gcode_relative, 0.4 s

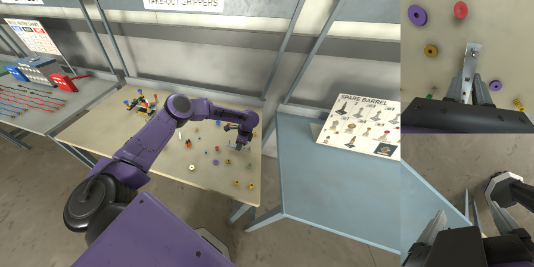R 351 -431 221, 0 0 -100, -97 25 0, 94. L 608 116 56, 1 0 -100, 97 22 1, 24. Base. Head 34 48. Camera 115 43 670, 55 37 -75, 56 -83 0

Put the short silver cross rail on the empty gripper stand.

T2 G91 G1 X-39.9 Y74.6 Z15.6 A0.3 B0.0 C-16.8 S0.2
